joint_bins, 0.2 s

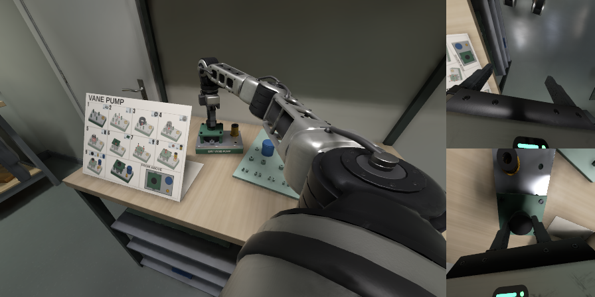R joints 87 53 -71 43 -103 100 113, 517 -529 132, 0 0 -100, -82 57 0, 45. L joints 108 18 -76 90 -72 109 -103, 402 38 288, 0 0 -100, 0 100 0, 110. Torso joints 428. Base. Head -52 36. Camera 94 -69 437, 50 -64 -59, -79 -62 0

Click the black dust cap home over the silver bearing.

125 128 128 129 129 125 128 81 128 128 128 128 128 128 128 255 128 128 128 128 128 128
